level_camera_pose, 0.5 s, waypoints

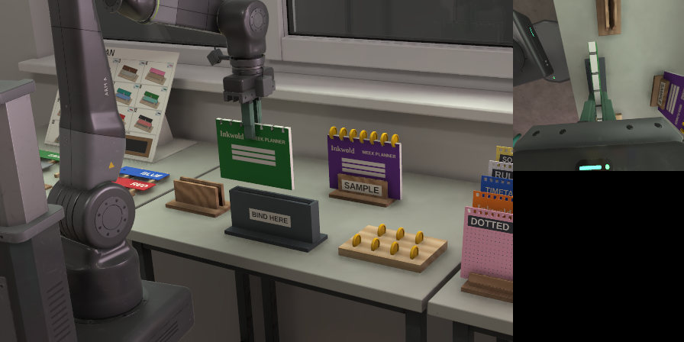R -42 488 1634, 0 100 0, 58 0 81, 10. Camera 704, -2 33 94, 100 7 0
R489622659500600500558500581010

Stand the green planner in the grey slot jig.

R497623650500600500558500581000
